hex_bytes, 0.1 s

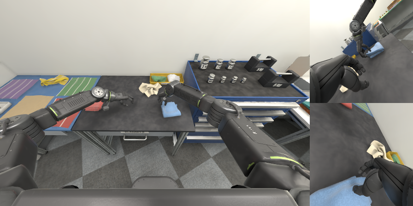R 62 598 496, 14 98 -15, -65 21 73, 32, tips 13 17 104, 20 62 106, 5 62 105, -8 34 56, -17 33 50. L -171 533 436, 28 95 13, -87 31 -40, 22, tips 13 -22 104, 20 -57 105, 5 -57 105, -8 -34 55, -18 -33 50. Base. Head 0 50. Camera 1446, 0 77 64, 100 0 0

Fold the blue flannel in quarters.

80C81C7D980080080099F800800800800800800800800800800800800800800800800800800800800800BA7800800800800800800800800800800800800800800800800800800800800
